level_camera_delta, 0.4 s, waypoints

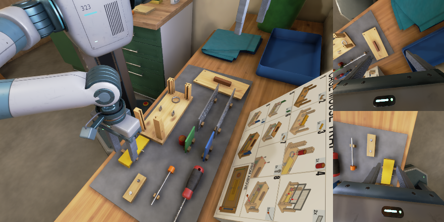R -163 500 275, -5 100 -7, -87 -1 50, 58. L 291 305 680, 0 100 0, 78 0 63, 128. Base. Camera 1362, -5 75 66, 100 7 0

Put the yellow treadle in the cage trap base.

R498534497497501500500 L500500500 B500500500
